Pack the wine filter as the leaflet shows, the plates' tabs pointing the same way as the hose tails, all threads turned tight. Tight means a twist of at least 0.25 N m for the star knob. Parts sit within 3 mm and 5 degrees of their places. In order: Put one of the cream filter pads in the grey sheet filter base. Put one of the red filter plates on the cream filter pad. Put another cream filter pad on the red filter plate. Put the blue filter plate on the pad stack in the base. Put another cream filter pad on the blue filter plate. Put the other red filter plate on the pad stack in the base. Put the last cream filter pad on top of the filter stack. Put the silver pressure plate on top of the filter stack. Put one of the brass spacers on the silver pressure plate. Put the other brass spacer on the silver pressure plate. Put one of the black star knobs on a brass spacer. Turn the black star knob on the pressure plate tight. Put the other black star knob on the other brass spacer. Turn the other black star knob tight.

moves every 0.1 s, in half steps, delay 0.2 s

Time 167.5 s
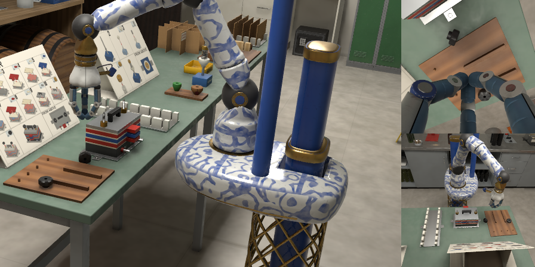C522 R428652645500600500519500402000t500492647i508504648m493504648e500564671

R498514490t500488499i510506499m490505499
R494524484t500480500i518510500m482511500
R492532478t500480500i518511501m481511500
R492536476i512507500
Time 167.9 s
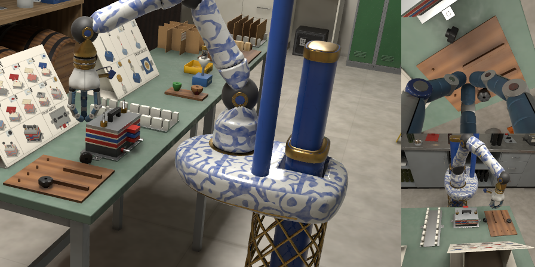C522 R427655643500600500519500402019t500481647i515509646m486508647e498565671

R492536474
R492536476t500498500
R490536474
R490538474
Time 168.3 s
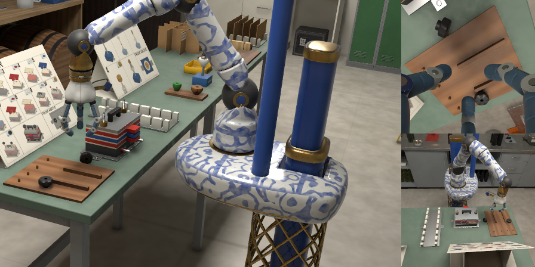C522 R425664637500600500519500402046t500469647i527515646m473516647e492568668

R492538476
R492536476
R492536474
R494532478
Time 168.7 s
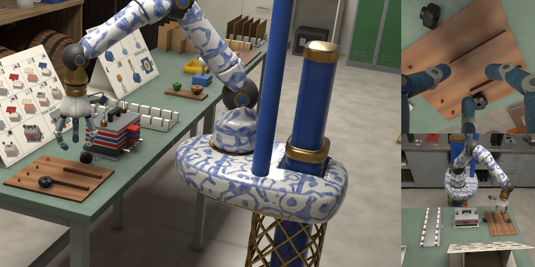C522 R423672631500600500518500402047t500469647i527516646m473516647e487573665

R496524484
R498512492
hold
R500500500
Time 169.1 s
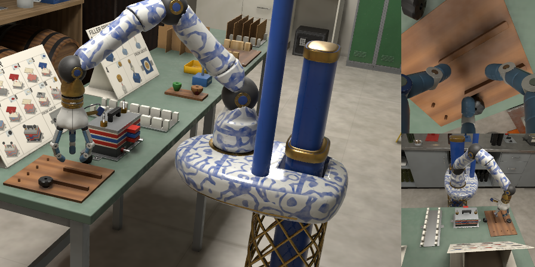C522 R422677628500600500518500402047t500469647i527516646m473516647e484576663

hold
hold
hold
hold
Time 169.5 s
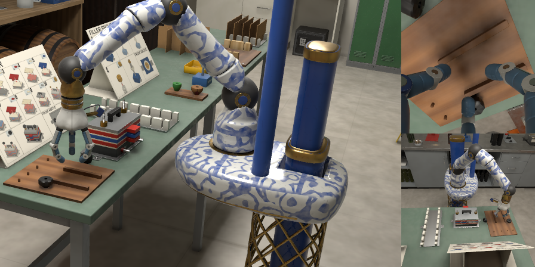C522 R422678628500600500518500402047t500469647i527516646m473516647e484576663

R500500506500520500500t500496500i503502500m497502500
R498500514500540502500t500491500i508505500m492505500
R498498516500546504500t500486500i512507500m488507500
R500498514500546504500
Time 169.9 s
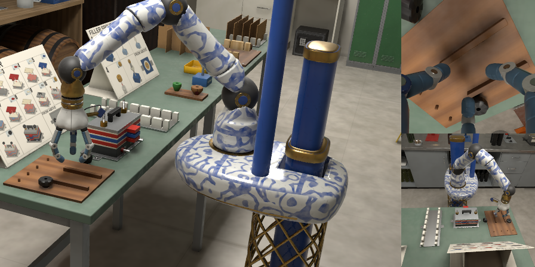C522 R422678629499600500503500400054t500464647i530517647m470518647e484575663

R500498512500548502500
R498498514500548502500
R498498514500552502500
R498498514498556504500
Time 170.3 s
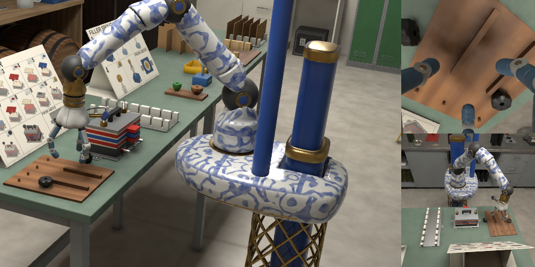C522 R421677632497600500467499406075t500454647i539523646m461523647e486574661

R498498512498556504500
R500498512498558502500
R500500514498558502500
R500500514498558504500
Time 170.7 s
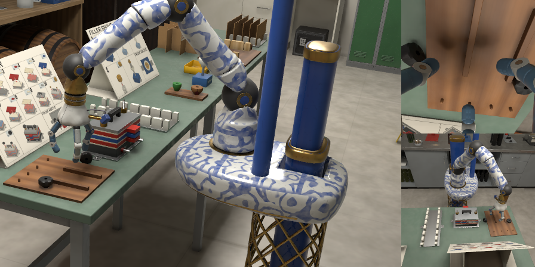C522 R421677635495600500429497429075t500454647i539523646m461523647e488572660

R498498514498558504500
R498498514498556504500
R498498514498552504500
R500498512498548504500
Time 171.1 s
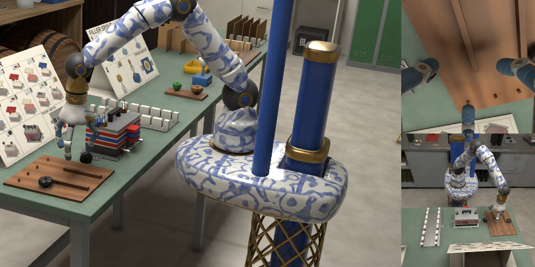C522 R420677638493600501406494467075t500454647i539523646m461523647e490571658

R500498512498546504500
R500498514498546504500
R498496520496546504500
R498494524496542506500
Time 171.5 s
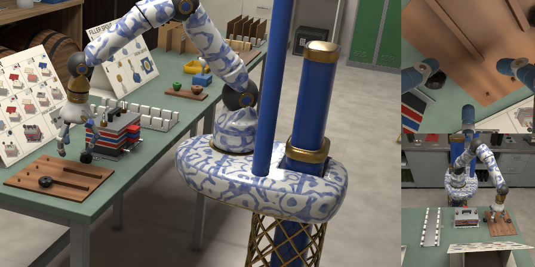C522 R420677641491600502400491504075t500454647i539523646m461523647e492570656

R498494526500526506500
R498494524502508506500
R498496526
R500496526502500504500
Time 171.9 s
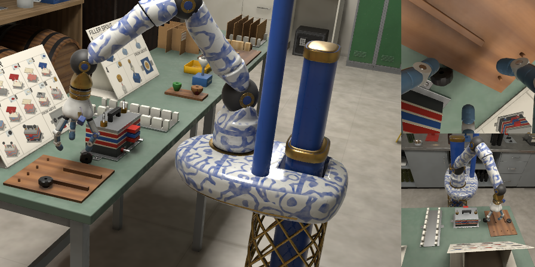C522 R419676646487599503404487524075t500454647i539523646m461523647e494569657

R498498524502500506500
R498502522
R496508516500500502500
R496510510500500502500
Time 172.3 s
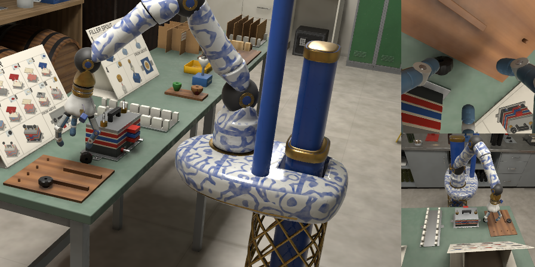C522 R419676652484599504404484524075t500454647i539523646m461523647e495568659

R500508504
hold
hold
R500498500
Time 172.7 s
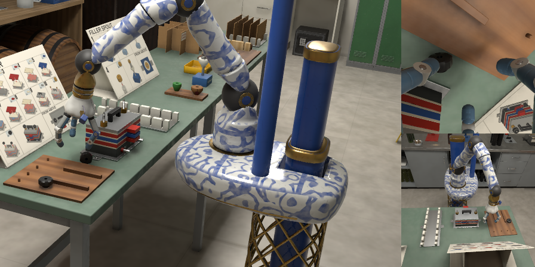C522 R418677653484599504404483524075t500454647i539523646m461523647e494568659

hold
hold
R500500502500504500500
R500502502500508500500
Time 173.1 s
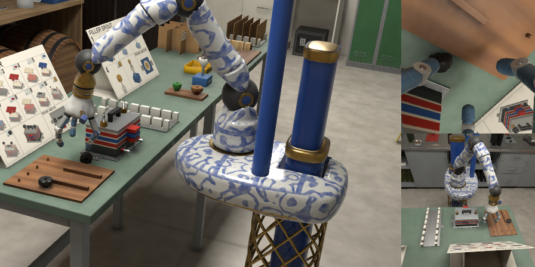C522 R418677653483599504404483524075t500454647i539523646m461523647e494568659

R502504504500512500500
R502504504500514500500
R502502506500514500500
R500502506500514500500
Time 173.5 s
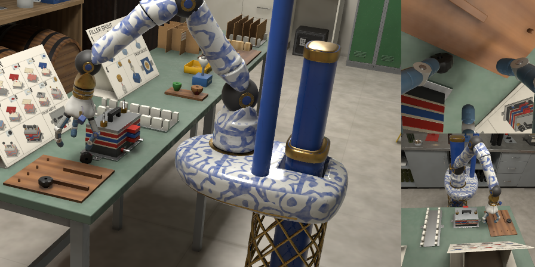C522 R419678654484599505407483532075t500454647i539523646m461523647e494568658

R502504504500516500500
R502504504502516500500
R502502506502514500500
R500502506500514502500
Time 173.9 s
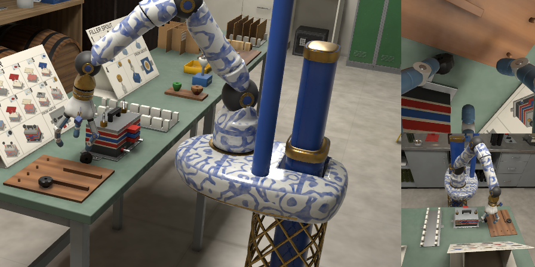C522 R419679655485599508411483543075t500454647i539523646m461523647e494569657

R502504506500514502500
R502506504500514500500
R500512502
R500518502500502500500
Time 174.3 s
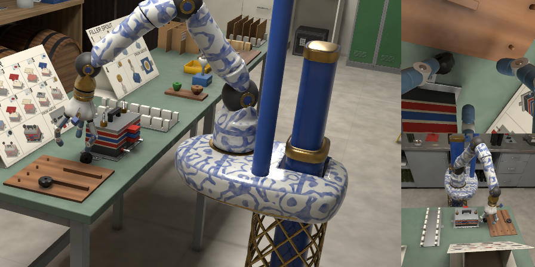C522 R419680656485598509417482552075t500454647i539523646m461523647e493569655

R500520500500502500500
R502520500
R500518500
R500514500
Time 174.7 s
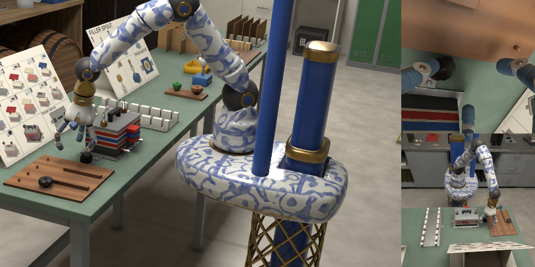C522 R419684656486598510417483554075t500454647i539523646m461523647e491571654

hold
hold
R500500500
hold
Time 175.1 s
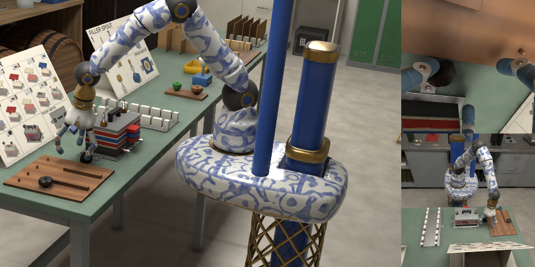C522 R419686656485598510417483554075t500454647i539523646m461523647e490572654

hold
R500498504
R498498508
R496496512
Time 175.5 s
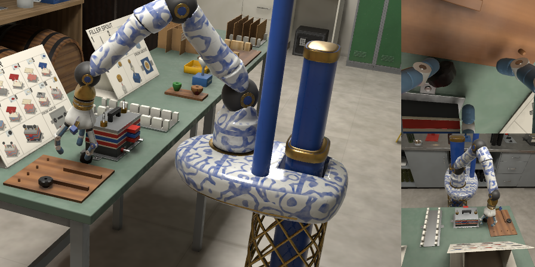C522 R419686656485598510417483554075t500454647i539523646m461523647e490572654

R496494512
R498494510
R498494510
R498492510
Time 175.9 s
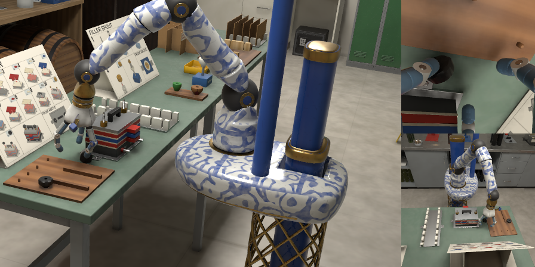C522 R418685659485598509417483554075t500454647i539523646m461523647e490572656

R498488508
R502484506498500498500
R506482504498500496500
R512490502496500492500
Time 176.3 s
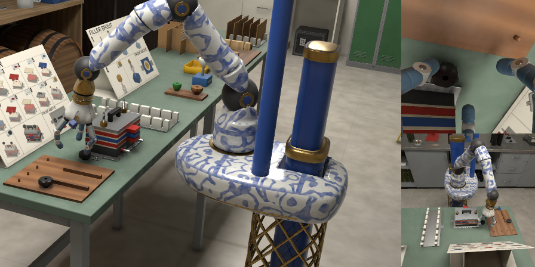C522 R418682661486599509417483554075t500454647i539523646m461523647e491571657

R518500502492500488500
R520504504492500486500
R522504504492500488500
R522504502492502490500
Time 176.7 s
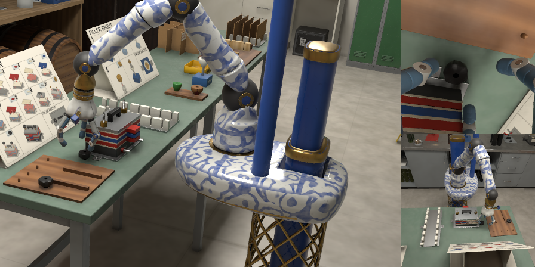C522 R421681661494600504416492554076t500454647i539523646m462526647e491570660

R520504502494502490500m496494500
Rm494490500
R512504500m493488501
Rm492487501
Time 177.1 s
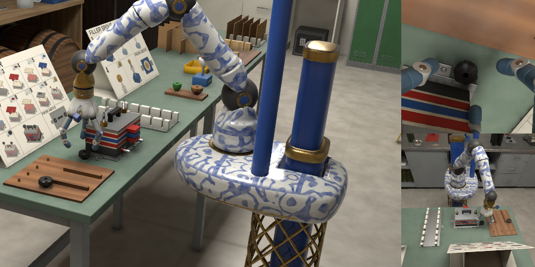C522 R423682661501600501415500552076t500454647i539523646m465532646e489571662

Rm492486501
R510504500498506502500m491484500
Rm491483500
Rt500503500i498499500m495486500
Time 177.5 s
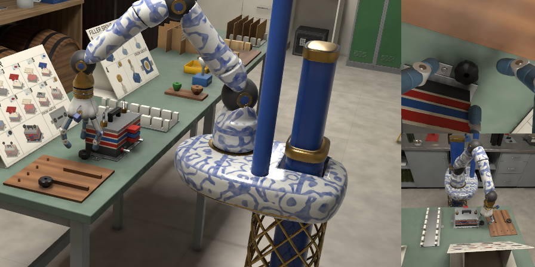C522 R423682661501600501414500552077t500454647i539523646m464531646e489571662

R510504500498504500500t500509500i493496500m502487500
R510504502498498500500t500512500i490494500m506486501
R506504502498492502500t500511500i490494500m506487501
R502502500498486502500t500506500i496497500m506487501
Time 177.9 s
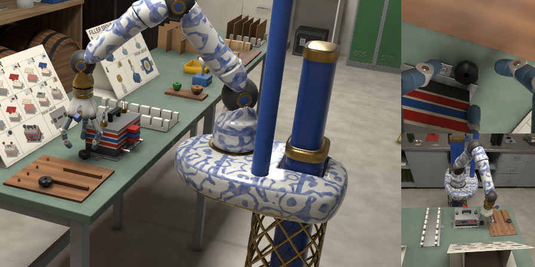C522 R424682662501600501413501549065t500462647i534520647m467529646e489571662

R498502498498482502500t500503500i497498500m501490500
R496500498500480502500i498499500m503492499
R496500500500480500500t500503499i497499499
R496500502500480500500t500506498i493496498m508494498
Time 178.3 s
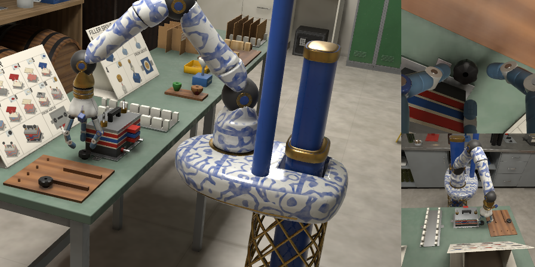C522 R423682662500600500407500536051t500468647i528516647m469519647e489571664

R500502504500478500500t500499500i500500501m502498500
R504502504500478500500t500498501i502501501
R504502504500478500500t500497501
R504502504500478500500i501501500
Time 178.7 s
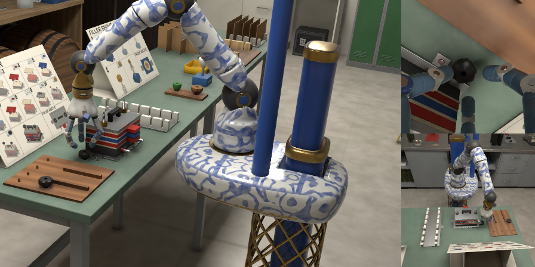C522 R423682662500600500402500520045t500469646i526515647m474515646e488572665

R504502504500478500500
R504500504500478500500
R504500504500482500500
R504502502498490500500
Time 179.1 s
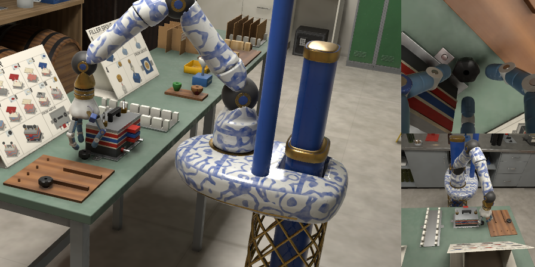C522 R424683663500600500400500502046t500469647i527516647m473515646e489571667

R502502500498496500500
R500500500
hold
hold
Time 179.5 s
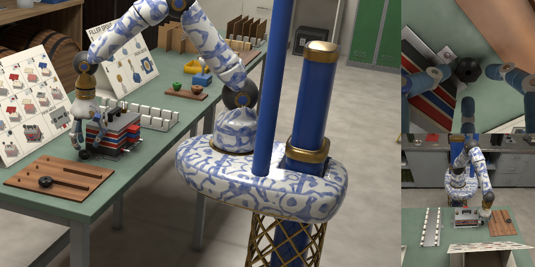C522 R424683664500600500400500497046t500469647i527516647m473515646e489571668

R500508500
R500518500
R500524502
R500526502
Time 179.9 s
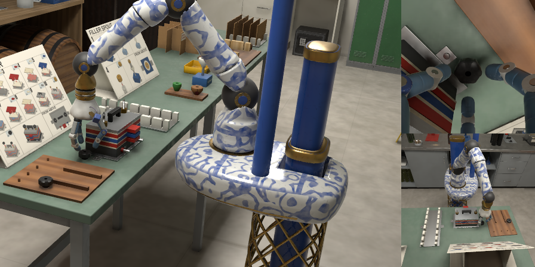C522 R424685664500600500400500498046t500469647i527516647m473515646e488572668

R500524500502500500500
R500520500
R500510500
hold
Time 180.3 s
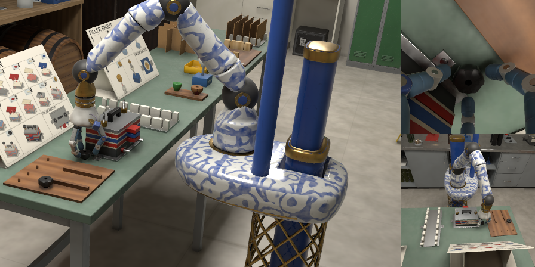C522 R424690664500600501400500498046t500469647i527516647m473515646e485574667

hold
R500500500t500503500i498498500m502499500
Rt500505500i496497500m504498500
Rt500505500i496497500
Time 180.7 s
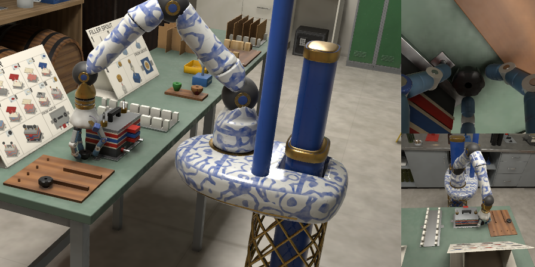C522 R424691664500600501400500498046t500469647i527516647m473515646e485574667

Rt500505500i496498500m504498500
Rt500505500i495498500m504498500
Rt500503500i495498500m504498500
Rt500504498i495497498m504498498
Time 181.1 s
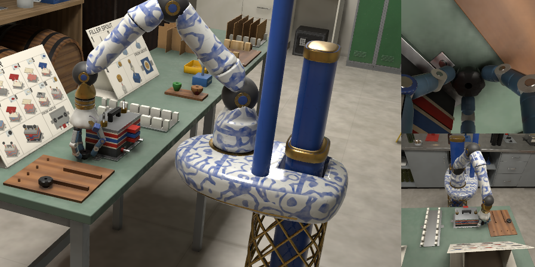C522 R424691664500600501400500498036t500475647i523513647m477513647e485574667

Rt500510495i488492493m512493494
Rt500516493i480488489m520488490
Rt500517492i479487488m521488488
Rm521488489
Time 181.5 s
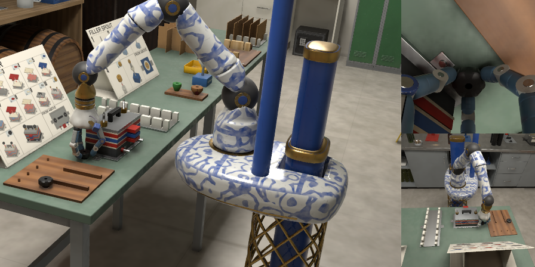C522 R424691664500600501400500498032t500476646i521512646m478512646e485574667

R500494500m521489489
R500486500t500516493
R500480500
R500476500
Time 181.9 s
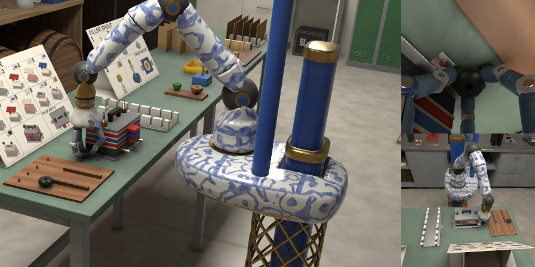C522 R424690664500600501400500498032t500477646i521512646m479512646e485574667

R500476500
R500476500
R500476500
R502474500
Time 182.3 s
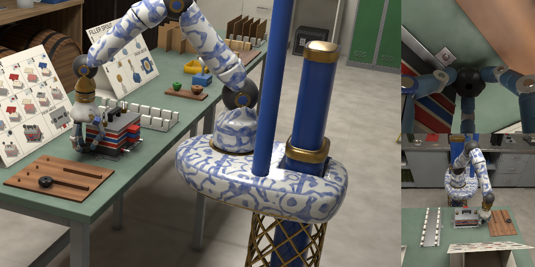C522 R424684664500600501400500498032t500477646i521512646m479512646e488572667

R500474500
R500472500
R500468500
R500466500
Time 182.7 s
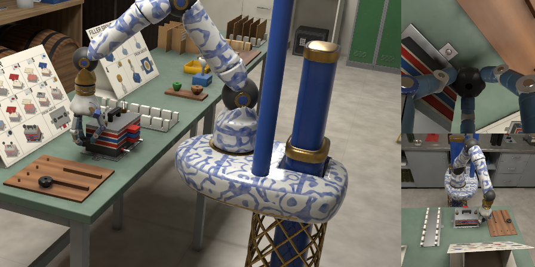C522 R424678664500600501400500498032t500477646i521512646m479512646e491569668

R498466500
R500466500500498500500
R500466500500486500500
R500466500500470498500
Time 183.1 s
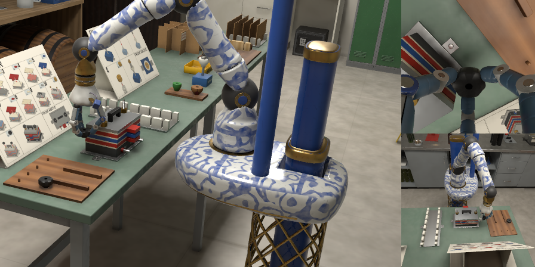C522 R424671664500600501400500497032t500477646i521512646m479512646e494567668

R500466500500450498500
R498466500500436500500
R500466502498426500500
R500466500500418498500
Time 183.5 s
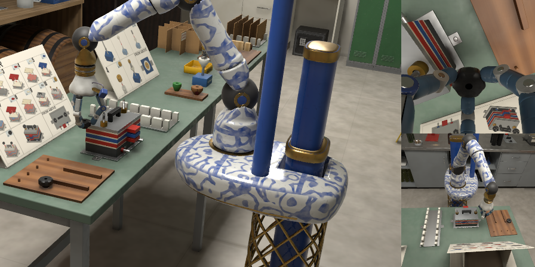C522 R424663664500600501407500462032t500477646i521512646m479512646e497565670

R500466500500414498500
R500466500500414498500
R504466504500414500500
R508468506500414500500
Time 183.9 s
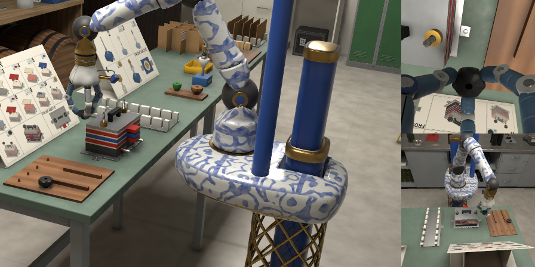C522 R424655664500600500450500414032t500477646i521512646m479512646e499564673

R514474510500414498500
R520480514500414498500e522490506
R524486518500414498500
R526490520500414498500i479488489m521490489
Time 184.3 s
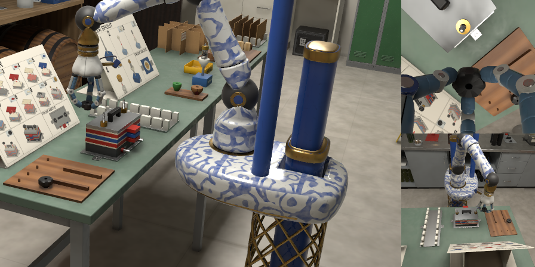C522 R427650666500600500514500401032t500477646i521512646m479512646e504562676

R528496522500414498500
R528498520498414500500
R528502520498420500500
R526504518500430498500
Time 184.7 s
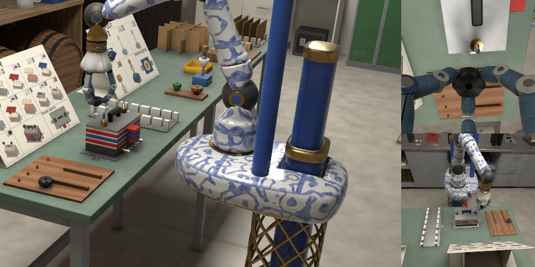C522 R433648671500600500572500431032t500477646i521512646m479512646e510559678

R518512512500446498500
R510518506500462500500
R504514504500480500500
hold
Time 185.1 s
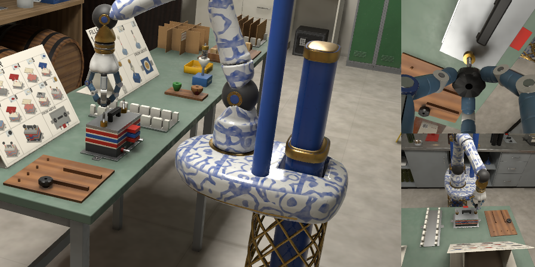C522 R437651674500600500594500467032t500477646i521512646m479512646e512559679

hold
hold
R502506500
R502512500
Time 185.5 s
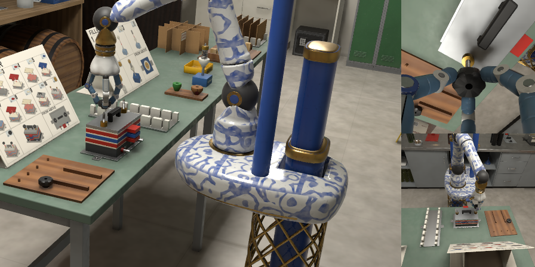C522 R437652674500600500595500470032t500477646i521512646m479512646e512559679

R500516500
R500516498
R500518498
R502520500
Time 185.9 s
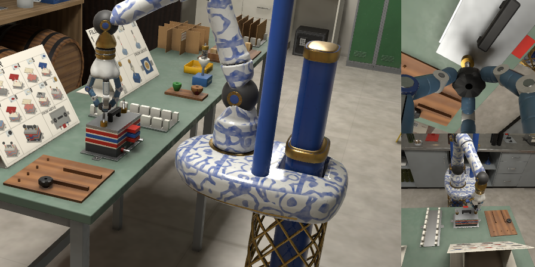C522 R437655674500600500595500470032t500477646i521512646m479512646e511559680

R502524500
R502530500t500515494i478489489
R502530500t500517493i479489489m520489490
R504518500
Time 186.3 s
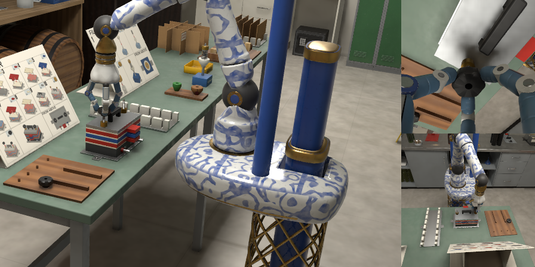C522 R437660674500600500595500470032t500477646i521512646m479512645e509560681

hold
R504504498
hold
hold
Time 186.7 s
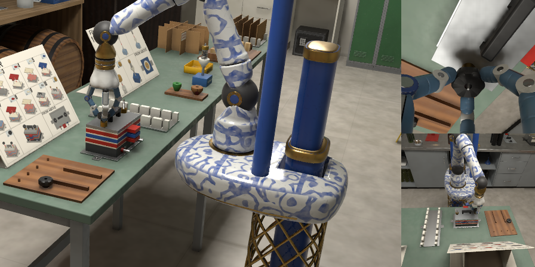C522 R437662674500600500595500470032t500476646i521512646m479511645e508560681

R504504498500544500500t500521490i476486486m524489487
R504504498500590500500i475486486m525488487
R504504498500606498500t500522490
R504504500500606498500
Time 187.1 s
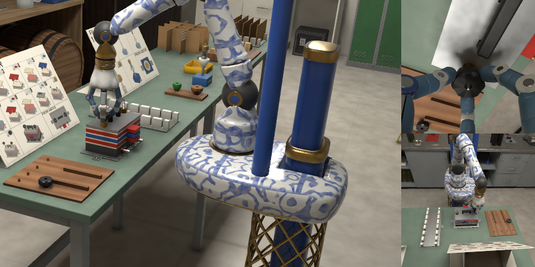C522 R437662674499600500580501440031t500476646i522511646m480511645e508560680

R504504500500606500500
R504504498500608500500
R504504498500608500500
R504504498500606500500
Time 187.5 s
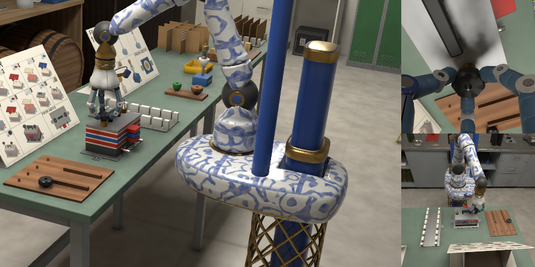C522 R437662674499600500511500401031t500476646i521511646m479511646e508560677

R504504498500606500500
R502504498500608500500
R502504498498608500500m526487486
R502504498498606500500
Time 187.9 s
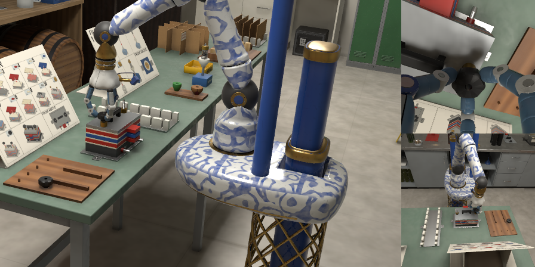C522 R437662674499600501435500424031t500477646i521512646m479512646e508560675

R502504498500606500500
R502504498500608500500
R502504498500606500500
R502504498500606500500
